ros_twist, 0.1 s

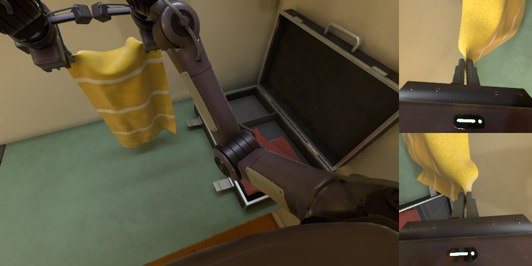R 652 -75 497, 65 1 -76, 76 1 65, 4. L 647 127 499, 65 0 -76, -76 0 -65, 4. Base. Head -20 52. Camera 128 -25 761, 57 -21 -79, -34 -94 0

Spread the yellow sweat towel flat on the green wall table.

right_twist: {linear: {x: 0.000, y: 0.000, z: 0.000}, angular: {x: 0.00, y: 0.00, z: 0.00}}
right_gripper: {position: 0.000}
left_twist: {linear: {x: 0.000, y: 0.000, z: 0.000}, angular: {x: 0.00, y: 0.00, z: 0.00}}
left_gripper: {position: 0.000}
cmd_vel: {linear: {x: 0.000, y: 0.000}, angular: {z: 0.00}}
head: {pan: 0.00, tilt: 0.00}
